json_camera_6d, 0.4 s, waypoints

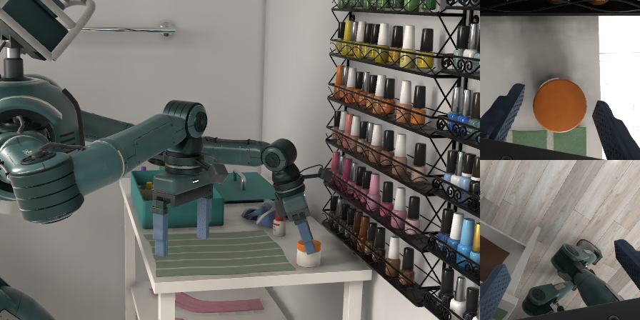R -98 137 1313, -3 98 21, -53 16 -83, 110. L 153 183 1698, 32 93 18, -3 20 -98, 73. Base. Camera 1273, 2 -98 -20
{"right": {"position": [-0.098, 0.137, 1.313], "rotation": [0.849, 0.131, -0.512, -0.528, 0.161, -0.834], "gripper": 0.110}, "left": {"position": [0.153, 0.183, 1.698], "rotation": [0.946, -0.312, -0.088, -0.026, 0.197, -0.980], "gripper": 0.073}, "base": [0.000, 0.000, 0.000]}

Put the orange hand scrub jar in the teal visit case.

{"right": {"position": [-0.098, 0.137, 1.313], "rotation": [0.849, 0.131, -0.512, -0.528, 0.161, -0.834], "gripper": 0.110}, "left": {"position": [0.153, 0.183, 1.698], "rotation": [0.946, -0.312, -0.087, -0.025, 0.198, -0.980], "gripper": 0.036}, "base": [0.000, 0.000, 0.000]}
